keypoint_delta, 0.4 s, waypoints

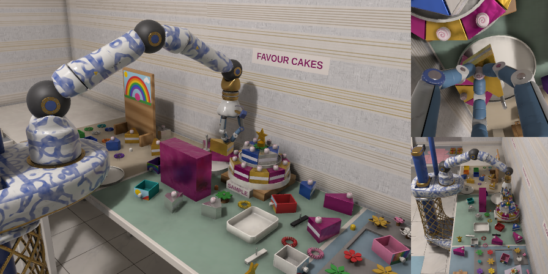R 93 483 1244, -1 100 -3, -100 -1 4, 12, tips 0 -15 146, 12 7 146, -12 7 146. Base. Camera 1391, 1 36 93, 100 -2 0

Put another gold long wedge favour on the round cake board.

R500506501490499502514499501t500508496i489494494m510494494 B500500500
